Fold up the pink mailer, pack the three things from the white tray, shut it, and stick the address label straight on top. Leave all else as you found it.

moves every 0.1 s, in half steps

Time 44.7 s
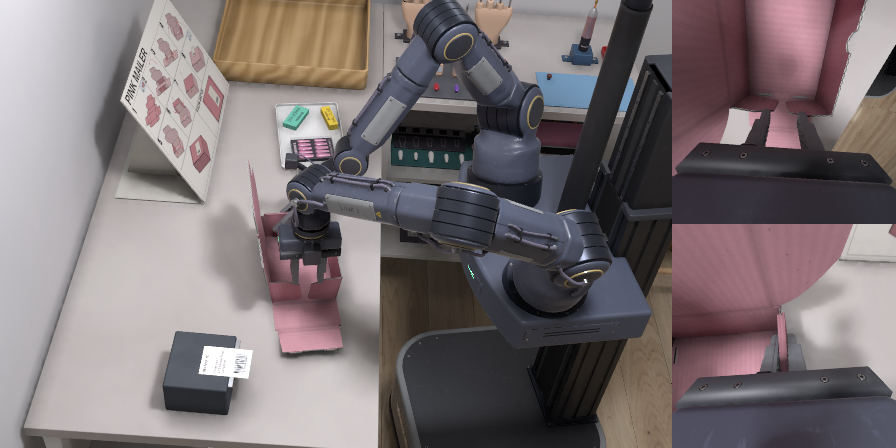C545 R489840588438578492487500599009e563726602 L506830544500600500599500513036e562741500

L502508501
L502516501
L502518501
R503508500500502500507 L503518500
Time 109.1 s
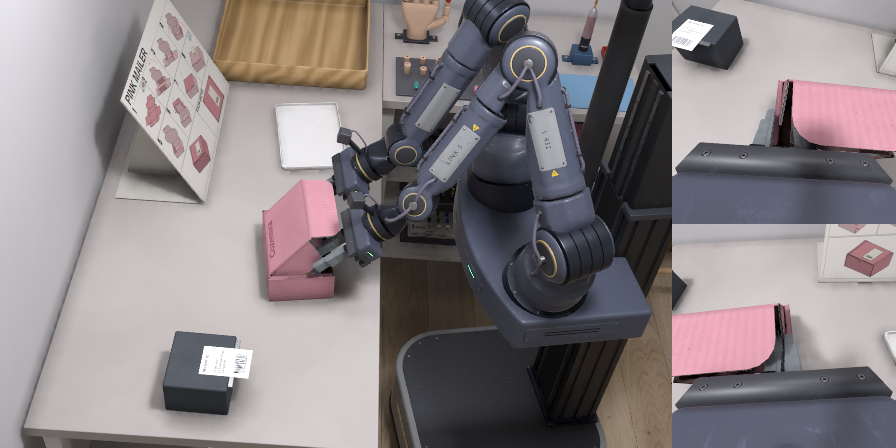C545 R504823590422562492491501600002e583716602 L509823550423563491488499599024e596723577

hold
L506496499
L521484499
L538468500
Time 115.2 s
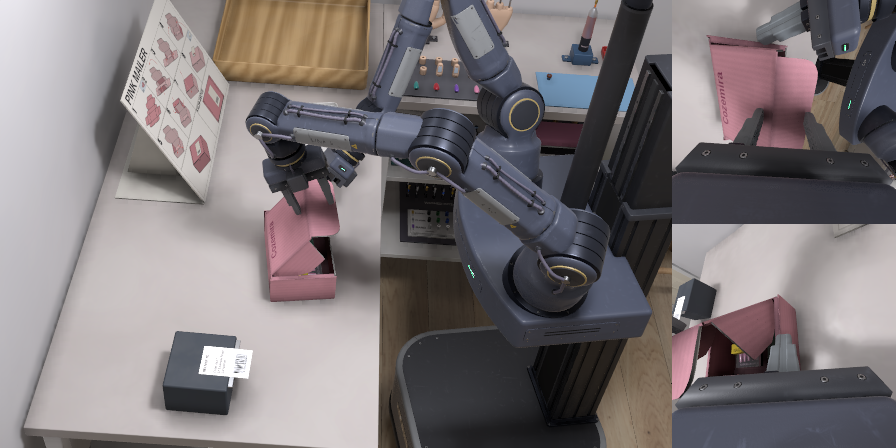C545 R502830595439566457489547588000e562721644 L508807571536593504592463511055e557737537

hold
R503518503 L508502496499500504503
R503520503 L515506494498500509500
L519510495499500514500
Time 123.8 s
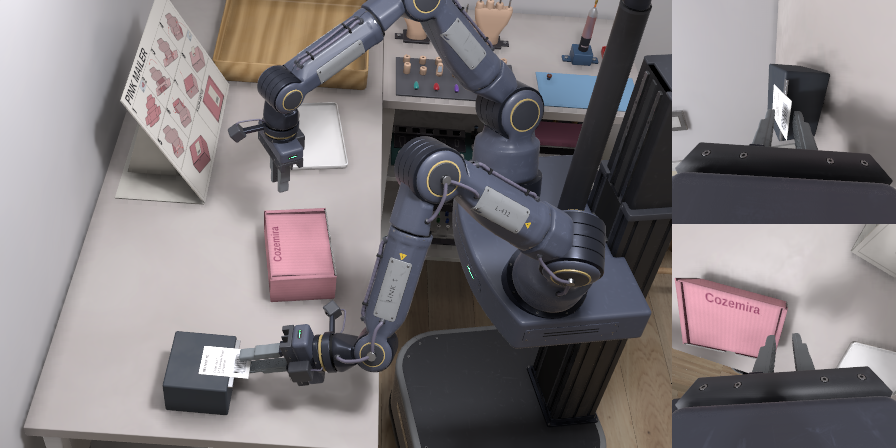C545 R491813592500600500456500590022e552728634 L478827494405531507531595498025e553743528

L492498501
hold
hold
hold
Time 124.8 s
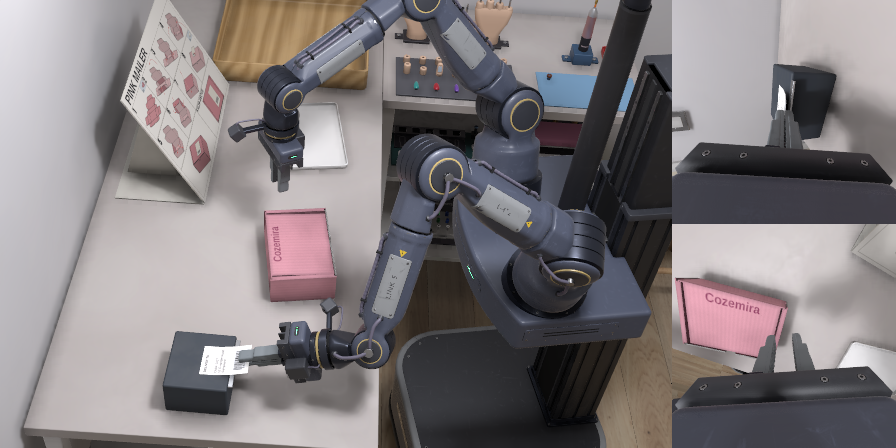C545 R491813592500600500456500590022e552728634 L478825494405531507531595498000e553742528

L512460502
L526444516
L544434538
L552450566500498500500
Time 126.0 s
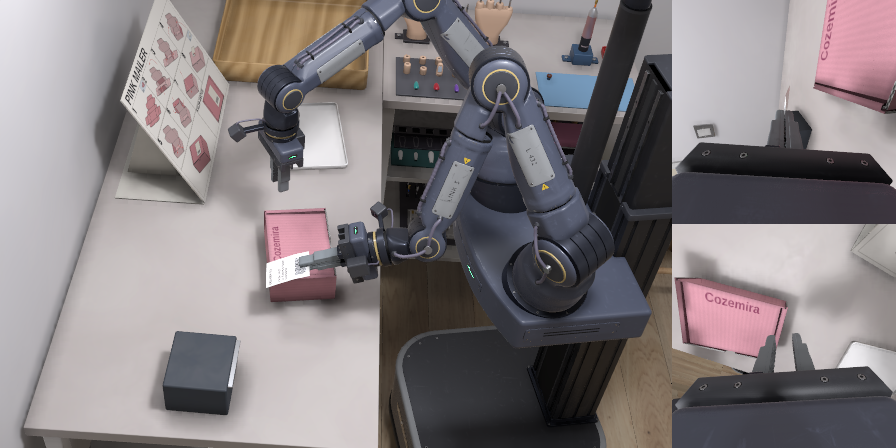C545 R491813592500600500456500590022e552728634 L502812538405531497531595501000e581723562

L544502604500490500500
L536508604500490500500
L523516604500492500500
L506528600502494501500
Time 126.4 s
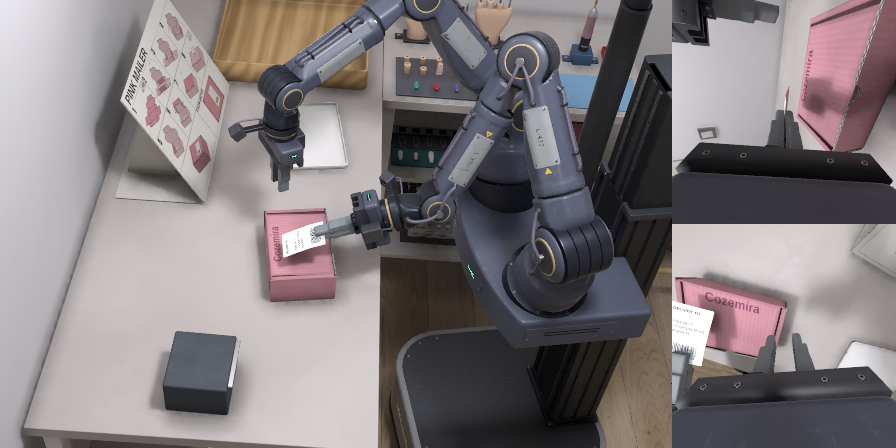C545 R491813592500600500456500590022e552728634 L509815562405531491531595503000e597727583

L493534590502494501500
L490530566
L492522548500500500500
L495510522
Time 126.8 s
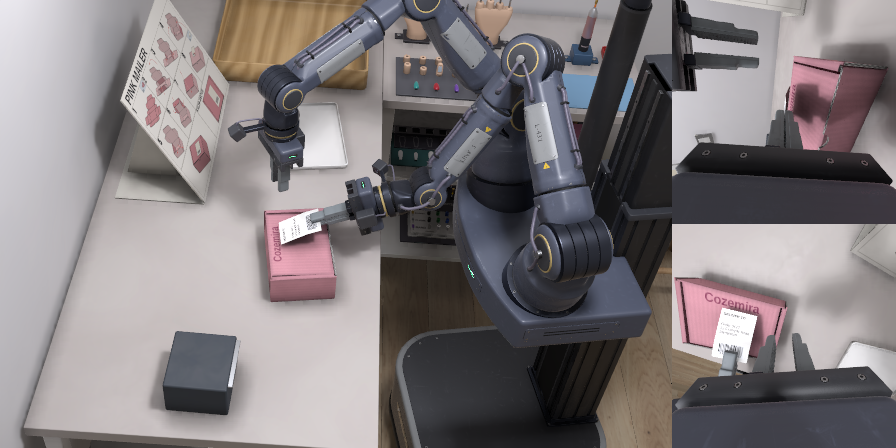C545 R491813592500600499456500590022e552728634 L507821575405531489531595504000e603737596

hold
L501498498
hold
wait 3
L503500497
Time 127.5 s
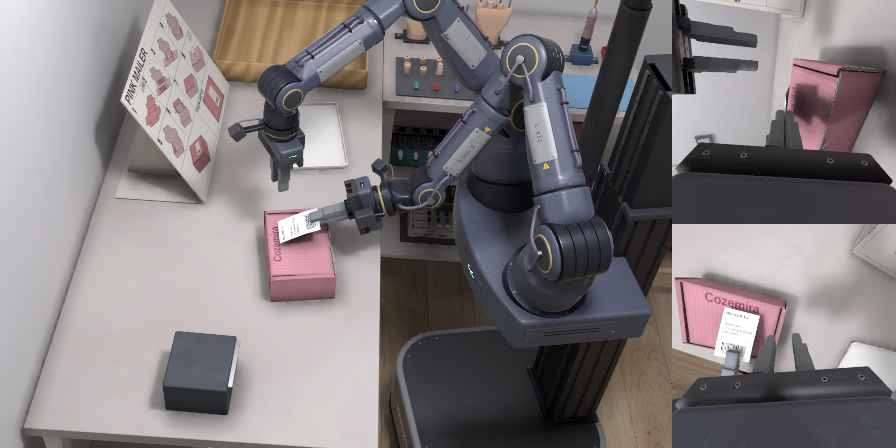C545 R491813592500600499456500590022e552728634 L506821575405531489531595504000e603737596

hold
L503498497
hold
hold
R507516467 L500510500
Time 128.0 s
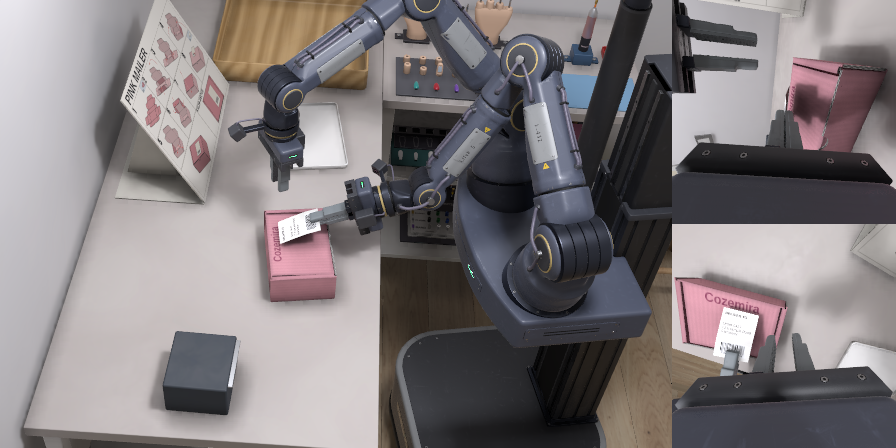C545 R491813592500600499456500590022e552728634 L507821575405531489531595504000e603737596

R510532434 L499522504500498500500
R512544416501498498500 L500526503
R511546424 L504522501
R510552444 L506518499
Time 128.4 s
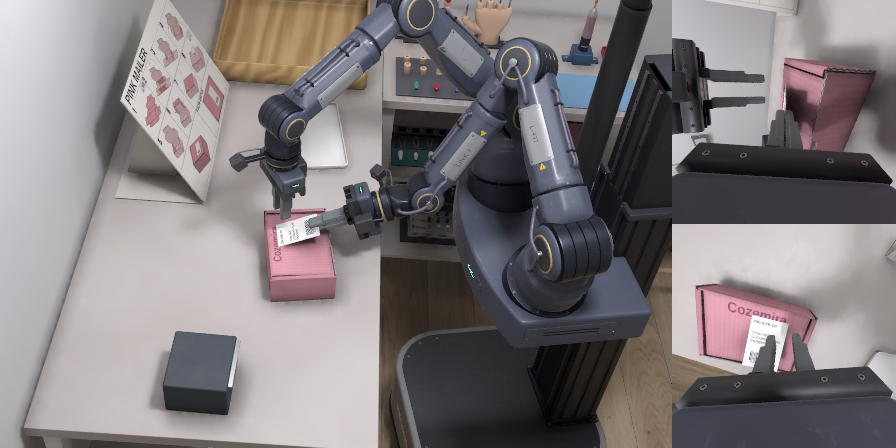C545 R493822578501600500455500589022e547732624 L506826576406531488531595504000e601742599

R505550468500500503500 L506514499
R503544487
R501532496 L503502500500500500512
R503516500
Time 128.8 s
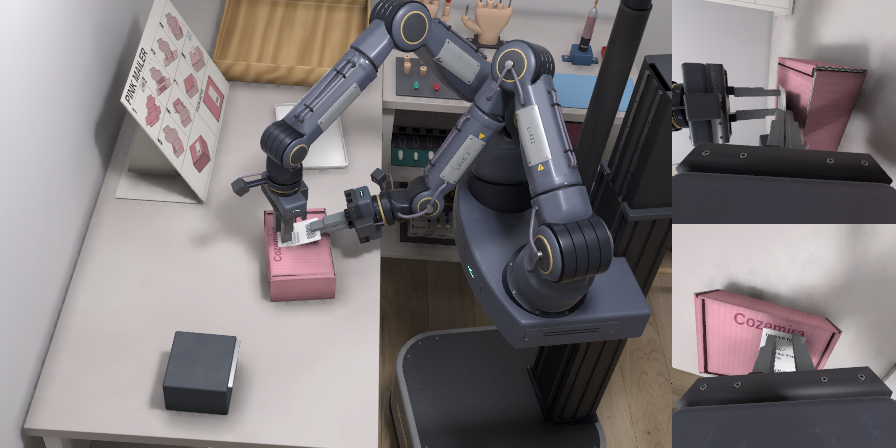C545 R493830574500600500455500590022e545736620 L507828576406531488531595504000e600743600

hold
hold
hold
hold
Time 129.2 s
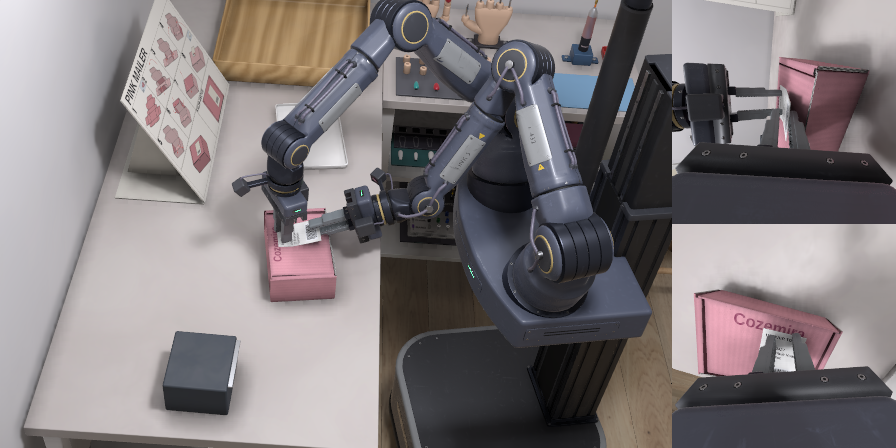C545 R493830574499600500455499590022e545736620 L507827576405530488530595504012e600743600

L507500501
L524494502
L541488497501502498528
R504500501 L548480464500500497500
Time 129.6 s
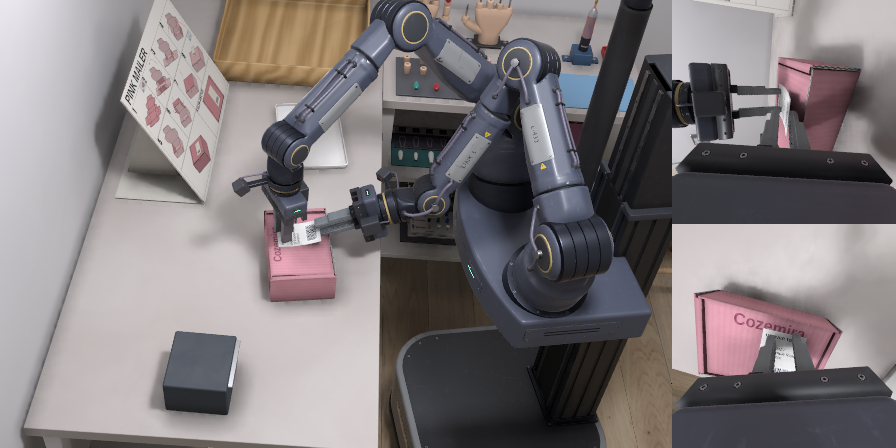C545 R493830574499600500455499590022e545736620 L511826576406531489531595504012e604742600

R509494502 L541476425499500494500
R523492503 L524472404500500490500
R534494502 L511468398502500488500
R528506500 L500464399502500488500
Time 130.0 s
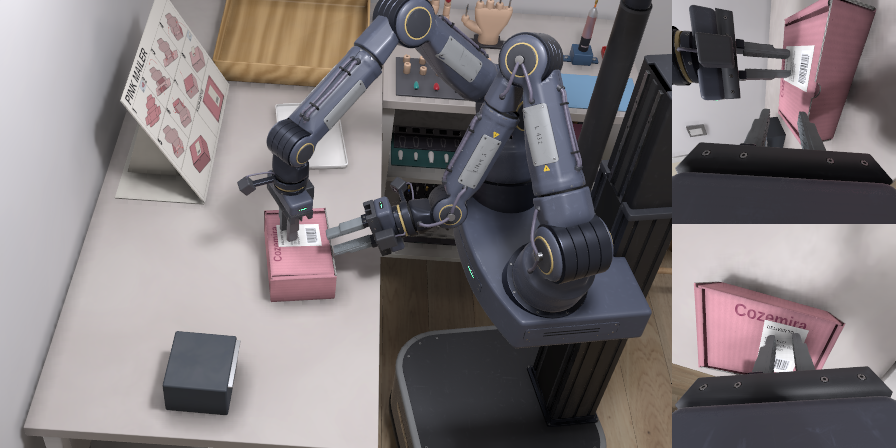C545 R497830574500600500455500589022e547733621 L516821559408537489537593504040e599730587

R513516500 L494464400502500488500
R504514501 L492464403502500488500
R503510500 L493468414502500488500
R504502501 L495476434501500493500
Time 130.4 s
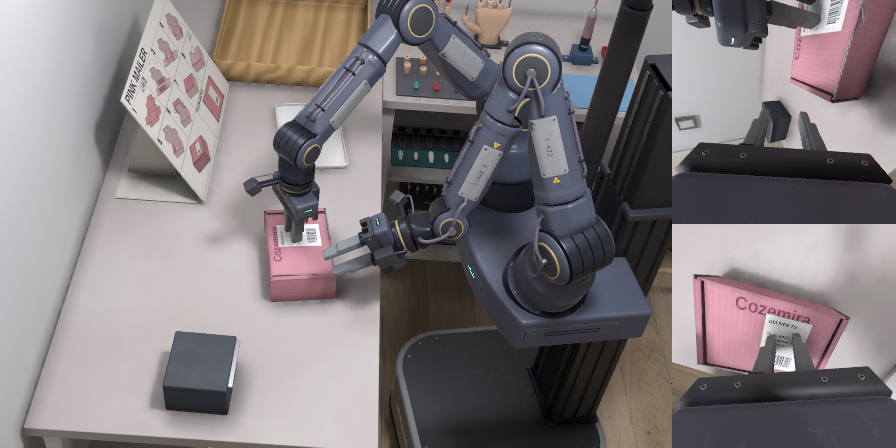C545 R498830574499600500455499590023e547733621 L515815541411544490543590505040e594717564

R509494502 L497482453499500494500
R523492503 L499490476
R536494504
R529506503
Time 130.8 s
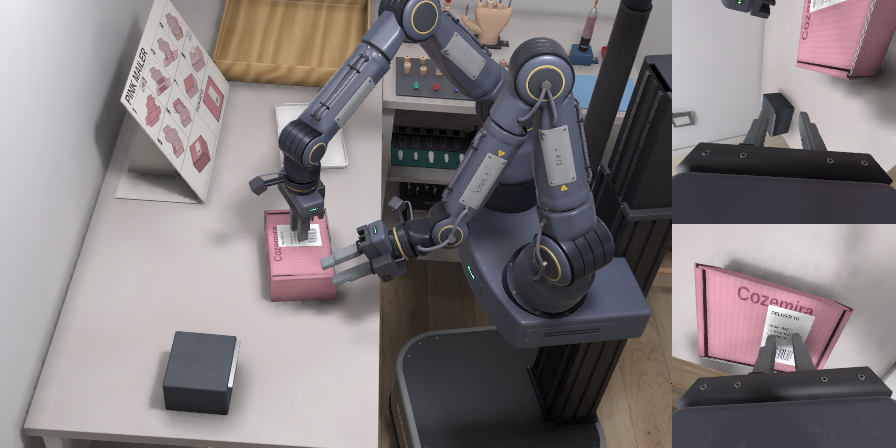C545 R502830575500600500455500589022e549731623 L514812533412547490547588505040e595713555

R513516503
R503514500
R502510501
R504502501
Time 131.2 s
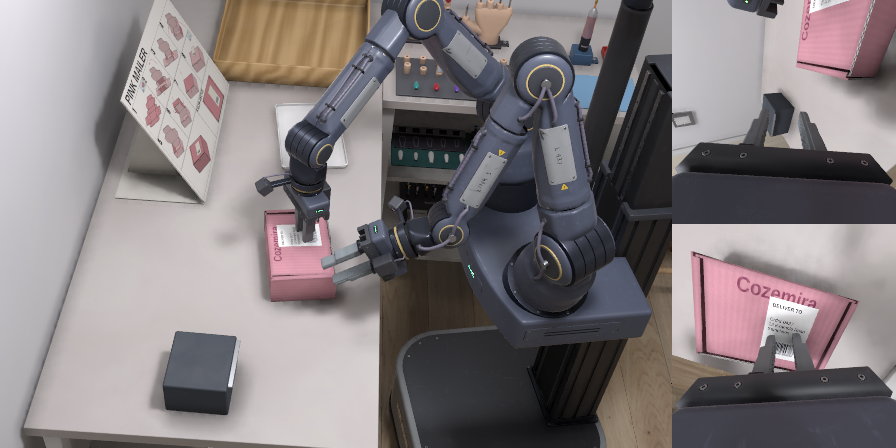C545 R503831575499600500455499590022e550730622 L514812533412547490546588505040e595714556

R507494501
R522492502
R533496504
R529506503
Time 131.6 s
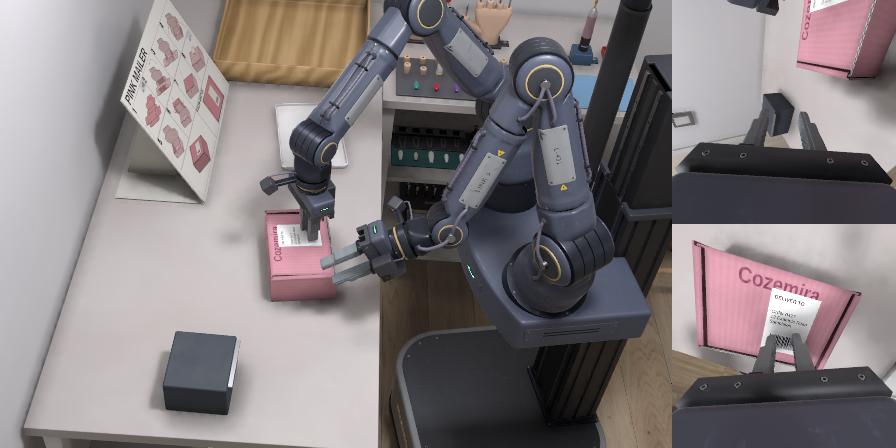C545 R507830575500600500455500589022e552728623 L514812533412547490546588505040e595714556

R514516501
hold
R503512500
hold
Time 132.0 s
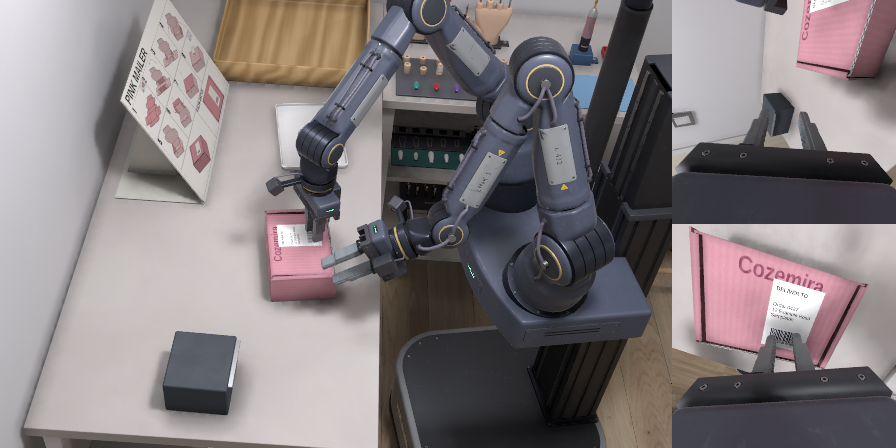C545 R508831575499600500455499590023e552728623 L514812533412547490546588505040e595714556

hold
hold
hold
L502498501
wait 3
R502486501500500497538
R502460504
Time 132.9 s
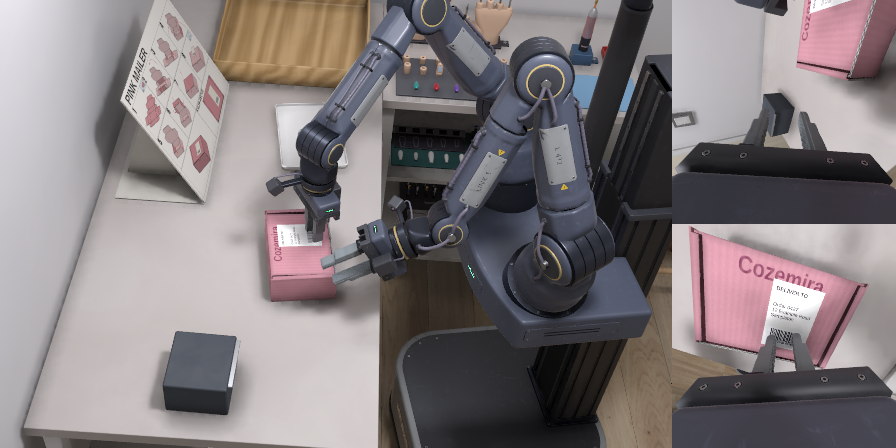C545 R508831575499600501455499590023e552728623 L514812533412547490546588505040e595714556

R501432524498500499500
R502422548
R500430572
R500444585 L502500501
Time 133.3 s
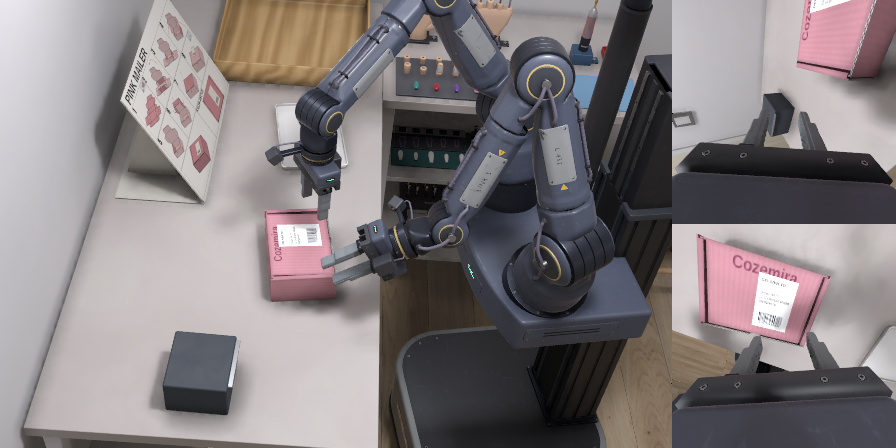C545 R508818582500600500455500590061e559722632 L514812533412547490546588505040e595714556

R499454587
R499462580
R499472561
R500480544
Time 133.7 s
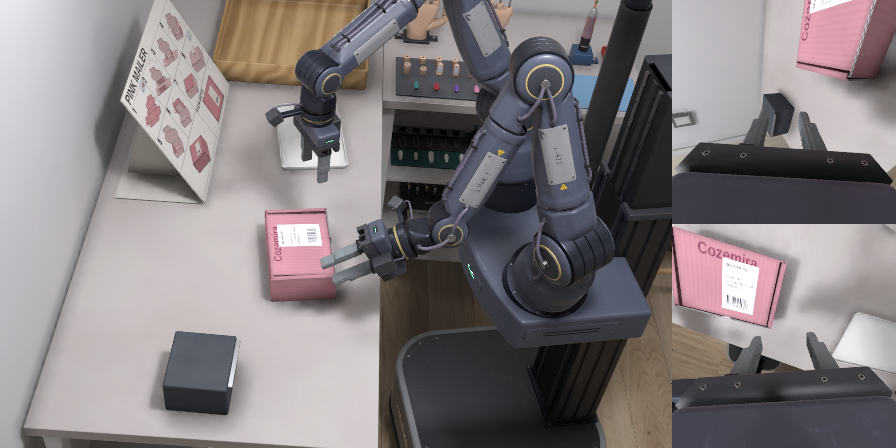C545 R507808600500600500455500590061e566718642 L514812533412547490546588505040e595714556

R501490521
hold
hold
hold
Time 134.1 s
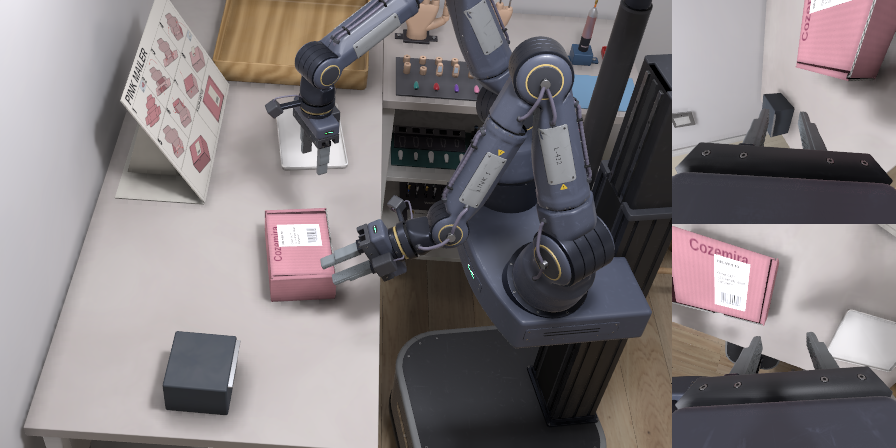C545 R507807603500600500455500590061e567718644 L514812533412547490546588505040e595714556

R503498500
hold
hold
hold
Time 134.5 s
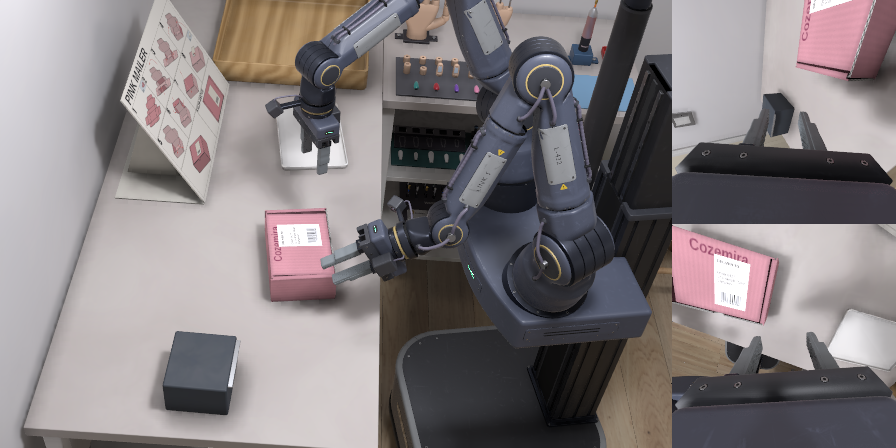C545 R507807603500600500455500590061e567718644 L514812533412547490546588505040e595714556

hold
